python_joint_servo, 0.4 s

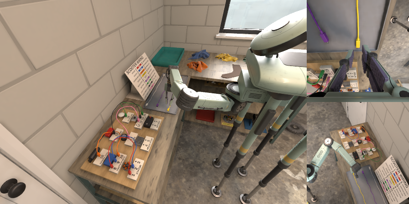R joints -44 111 86 115 77 103 23, 645 -33 79, 1 34 -94, -100 5 0, 20. Torso joints 586. Base. Camera 439 808 812, 28 -71 -64, -94 -33 -5
arm.servo_j([-0.776, 1.930, 1.508, 2.011, 1.349, 1.800, 0.398])
arm.gripper.move(0.020)
torso.move(0.586)
base.move(0.000, 0.000, 0.000)

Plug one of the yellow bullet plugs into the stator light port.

arm.servo_j([-0.775, 1.905, 1.538, 2.029, 1.383, 1.779, 0.387])
